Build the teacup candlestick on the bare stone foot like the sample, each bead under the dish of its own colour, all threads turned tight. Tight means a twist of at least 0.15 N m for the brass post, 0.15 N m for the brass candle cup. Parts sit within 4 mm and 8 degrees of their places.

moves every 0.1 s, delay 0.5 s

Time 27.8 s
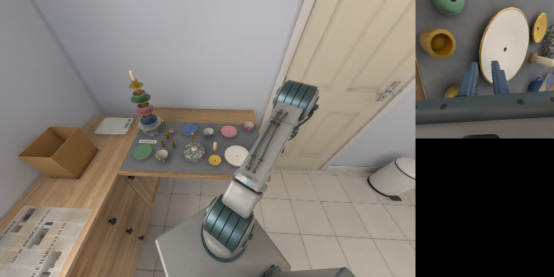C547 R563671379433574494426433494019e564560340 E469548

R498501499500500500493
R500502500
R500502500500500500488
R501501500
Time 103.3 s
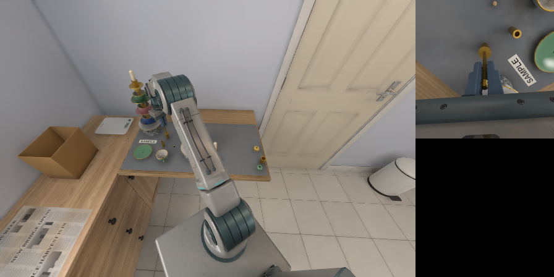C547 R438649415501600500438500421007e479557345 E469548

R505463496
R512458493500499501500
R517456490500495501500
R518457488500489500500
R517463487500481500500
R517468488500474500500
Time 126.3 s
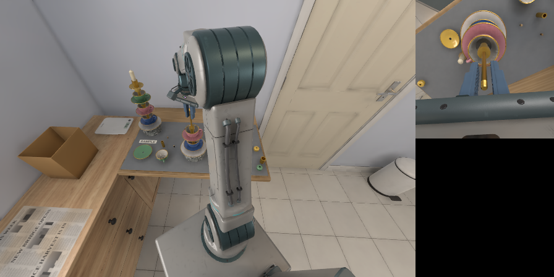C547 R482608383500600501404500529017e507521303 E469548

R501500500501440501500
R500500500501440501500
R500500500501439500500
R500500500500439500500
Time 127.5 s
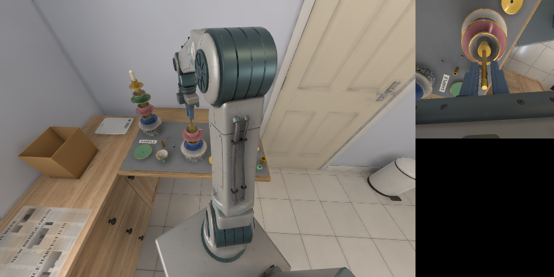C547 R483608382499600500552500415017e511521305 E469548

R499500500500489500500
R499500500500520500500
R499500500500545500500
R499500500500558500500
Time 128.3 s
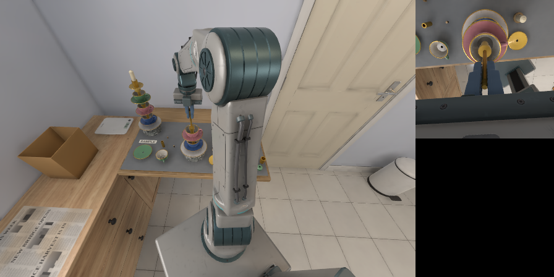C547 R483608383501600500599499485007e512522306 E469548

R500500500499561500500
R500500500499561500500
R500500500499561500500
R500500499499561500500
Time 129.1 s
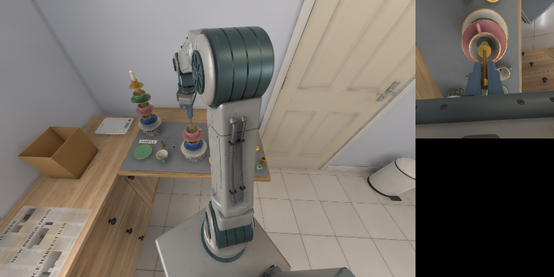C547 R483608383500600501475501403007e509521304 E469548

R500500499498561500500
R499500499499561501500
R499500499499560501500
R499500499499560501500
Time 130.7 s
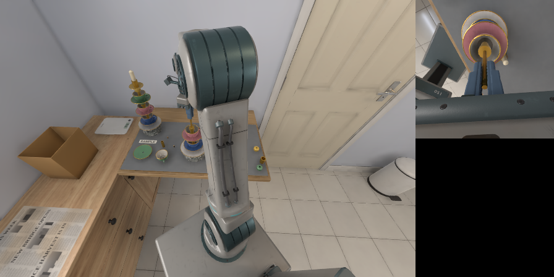C547 R483608383501600500545499589007e504521303 E469548

hold
R499500500500477500510
R499500500500453500500
R500500501500440500500
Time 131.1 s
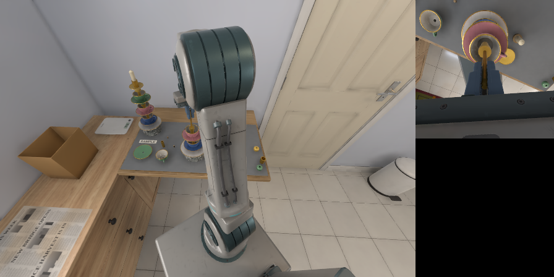C547 R483608383501600500589499545007e503521303 E469548

R501500501500439500500
R501500501500439500500
R500500500500439501500
R500500500500439501500
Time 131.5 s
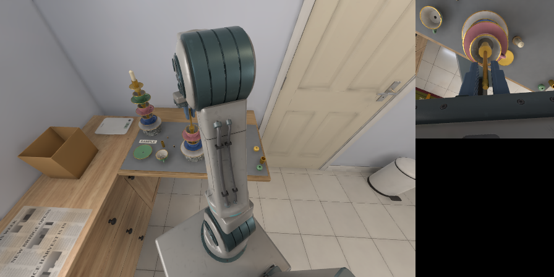C547 R483608382501600500580499560017e504521303 E469548

R500500500500439500500
R499500500500439500500
R499499500500439500500
R500500501500440501500
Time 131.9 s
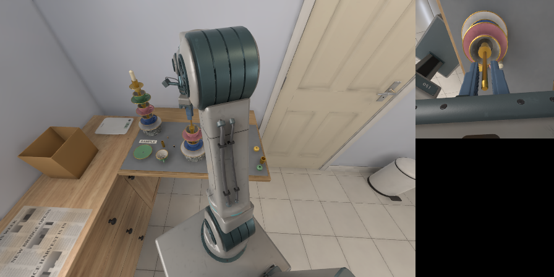C547 R483608383501600500508500600017e505521303 E469548

R500500500501439501500
R500500500501439501500
R500500499501439500500
R500500500500440500500
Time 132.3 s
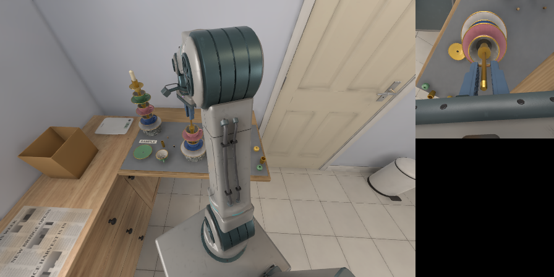C547 R483608383500600500431500573017e506521304 E469548

R500500500500439500500
R500500500500439500500
R500500500501439500500
R500500500501440501500
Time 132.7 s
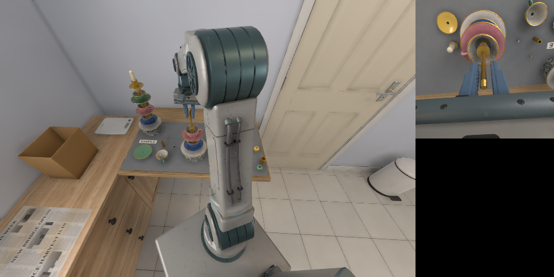C547 R482608383499600501400499497017e508521304 E469548

R500500500500439501500
R501500499500439500500
R500500500501439500500
R500500500501439501500
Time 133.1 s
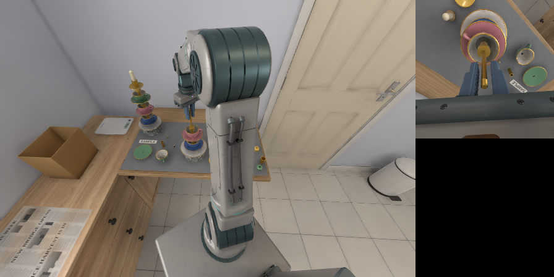C547 R482608383500600500435500424017e509521304 E469548

R500499500501440501500
R500500500501440500500
R500500500501439500500
R500500500500439500500
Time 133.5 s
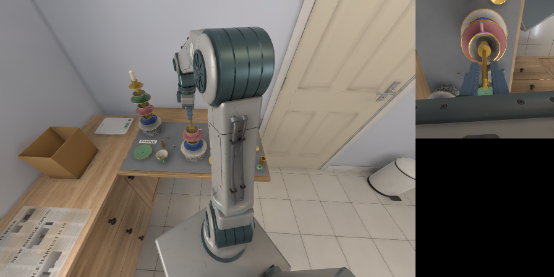C547 R483608383500600499513499401017e510521305 E469548

R501500500500443501483
R500500500500463501500
R500500500500489500500
R499500500500521500500
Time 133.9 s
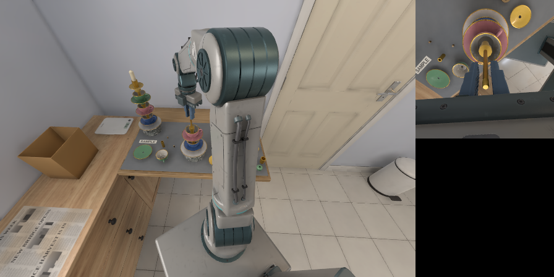C547 R482608383500600500582500443017e511521305 E469548

R499500500500546500500
R499500500500560500500
R499500500500563500500
R499500500500563500500
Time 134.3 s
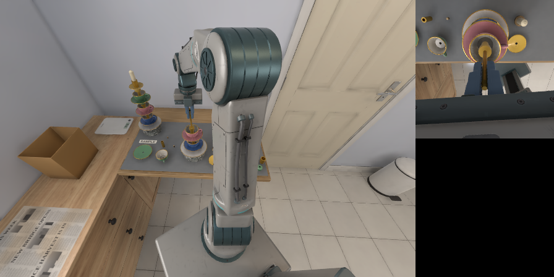C547 R483608383501600499600499502007e512522306 E469548

R499500500499563500500
R499500500499563500500
R499500500499563500500
R499500500499563500500
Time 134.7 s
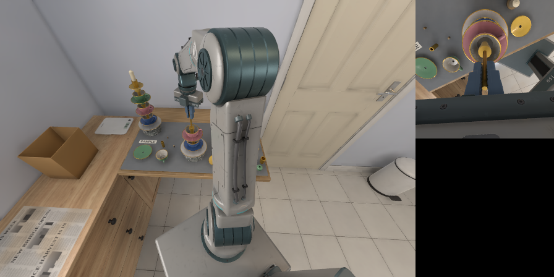C547 R483608383500600500584500445007e511522306 E469548

R499500500499563500500
R499500500498563500500
R499500500498564500500
R499500500498564500500
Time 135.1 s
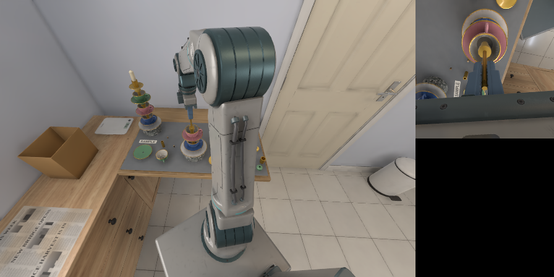C547 R483608383499600500512500401007e510521305 E469548

R499500500498559500500
R499500500498539500500
R499500499499517501500
R499500499
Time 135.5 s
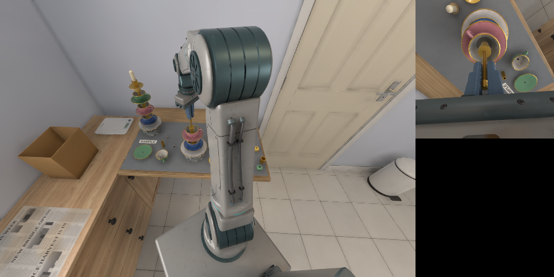C547 R483608383500600501432501426007e509521304 E469548

hold
hold
R499500499499500501517
hold
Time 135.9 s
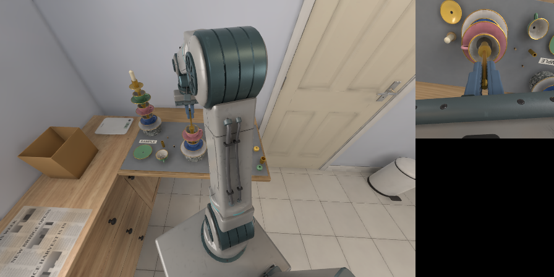C547 R483608383501600501401501484007e507521304 E469548

hold
hold
R500496499496493499505
R501490498490480496500
R501488498485470494504
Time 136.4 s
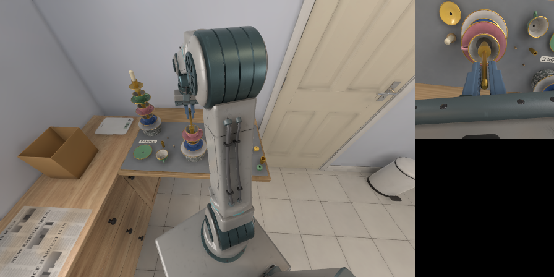C547 R482608383500600500401500485024e507521304 E469548

R502491498483466493500
R501497498483465491500e491514530
R502504499484464488500
R502512500486464486500
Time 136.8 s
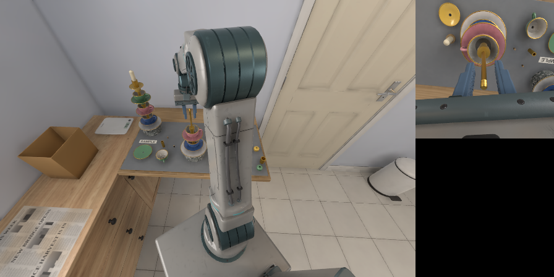C547 R483608383500600499401500483029e507521305 E469548

R501519500489463486500
R501526500492463487500
R502532501494464489500
R501533502496470492500
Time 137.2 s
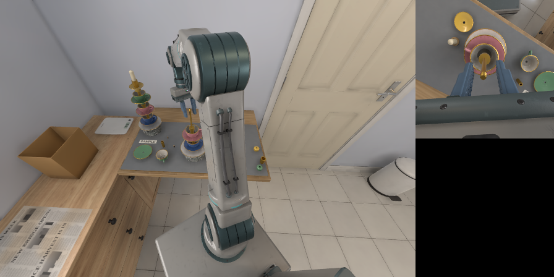C547 R483604382515597480418500442033e504525314 E469548

R500530501499481496500
R500524500500490499500
R501518500
R500511501
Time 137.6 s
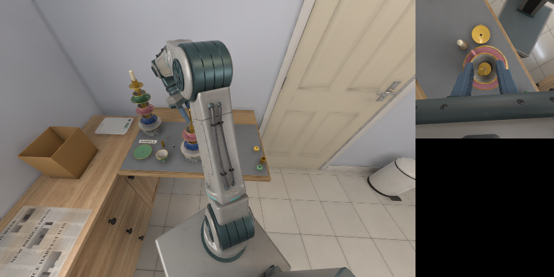C547 R484610382544588479457500410033e498530322 E469548

R500505500
R500501500501501500479
hold
R500500499
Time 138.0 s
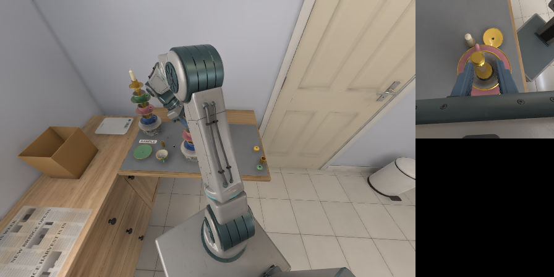C547 R484622383555583491486499401033e495532324 E469548

hold
hold
hold
R501501498500504500500
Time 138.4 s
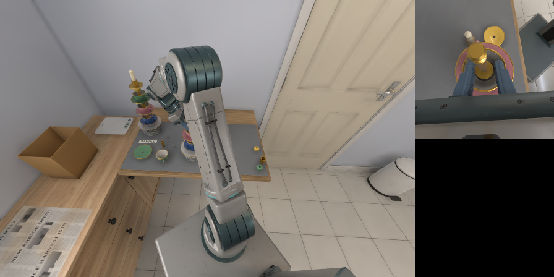C547 R484625383555583492487499401026e494533325 E469548

R501503498500512499500
R501505497500519499500
R501506497500522499500
R501506497500522500500
R501506497499522500500
R500505497499522500500
R500505497499522500500
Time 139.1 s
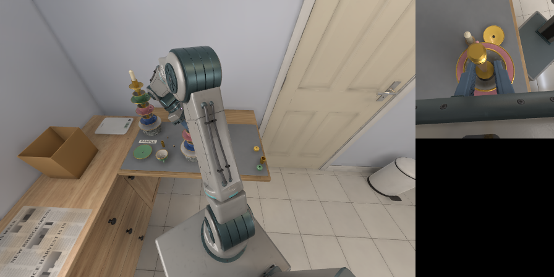C547 R484625383554583487477500403026e494534327 E469548

R500505497499522500500
R500505497499523500500
R500504497499523500500
R500504497500522500500
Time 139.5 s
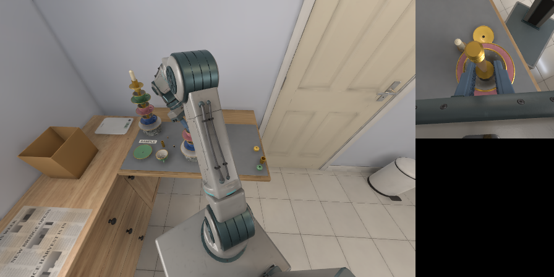C547 R484626383549583475454500411026e493537331 E469548

R500505497500522500500
R500505497500522500500
R500505497499522500500
R500505497499522500500
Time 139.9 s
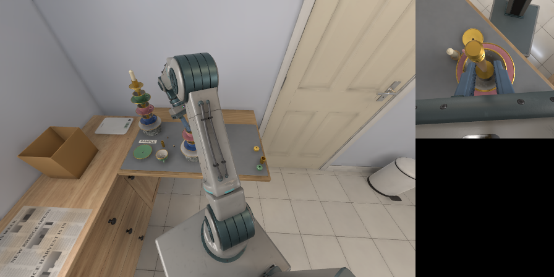C547 R484626382540583461430500428026e494539334 E469548

R499504497499523500500
R499505497500523500500
R499505497500523500500
R499505498499522500500
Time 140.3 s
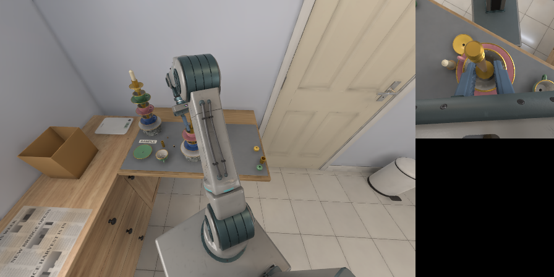C547 R483626382527583452413500451026e496540336 E469548

R499505498499522500500
R499504499500522500500
R499504499500523500500
R499505500500523500500
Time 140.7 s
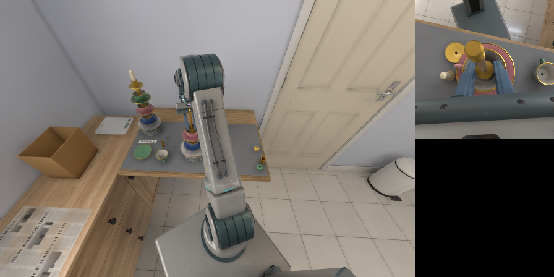C547 R483626382512583446402500478026e498540337 E469548

R499505500500522500500
R499505500500522500500
R499505500500523500500
R500505500500523500500
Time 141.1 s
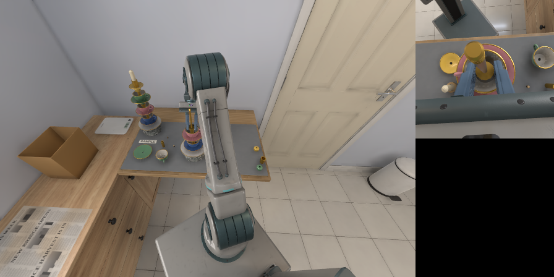C547 R483626381496583445400500507026e501540337 E469548

R500505500500523499500
R500505500499523499500
R500505500499523499500
R500505500499523499500
